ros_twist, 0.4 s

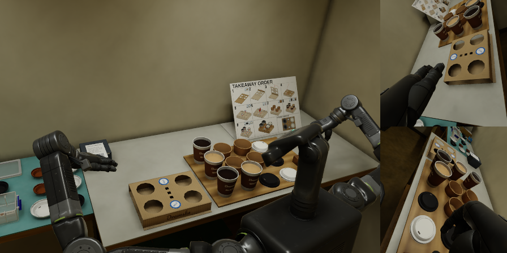R 358 -521 169, 1 1 -100, 43 90 1, 19, tips 15 23 124, 15 70 125, 6 43 74, -10 40 66, -21 39 59. L 501 397 221, 0 0 -100, -43 90 0, 30, tips 56 -104 75, 26 -143 96, 4 -153 102, -18 -145 97, -40 -123 85. Base. Camera -311 611 933, 70 -49 -51, -54 -84 7

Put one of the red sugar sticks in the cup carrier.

right_twist: {linear: {x: -0.008, y: -0.057, z: -0.053}, angular: {x: 0.01, y: 0.01, z: 0.06}}
right_gripper: {position: 0.018}
right_thumb: {thumb_x: 0.000, thumb_y: 0.000, thumb_z: 0.000}
right_index: {index_x: 0.000, index_y: 0.000, index_z: 0.000}
right_middle: {middle_x: 0.000, middle_y: 0.000, middle_z: 0.000}
right_ring: {ring_x: 0.000, ring_y: 0.000, ring_z: 0.000}
right_little: {little_x: 0.000, little_y: 0.000, little_z: 0.000}
left_twist: {linear: {x: 0.000, y: 0.000, z: 0.000}, angular: {x: 0.00, y: 0.00, z: 0.00}}
left_gripper: {position: 0.029}
left_thumb: {thumb_x: 0.000, thumb_y: 0.000, thumb_z: 0.000}
left_index: {index_x: 0.000, index_y: 0.000, index_z: 0.000}
left_middle: {middle_x: 0.000, middle_y: 0.000, middle_z: 0.000}
left_ring: {ring_x: 0.000, ring_y: 0.000, ring_z: 0.000}
left_little: {little_x: 0.000, little_y: 0.000, little_z: 0.000}
cmd_vel: {linear: {x: 0.000, y: 0.000}, angular: {z: 0.000}}
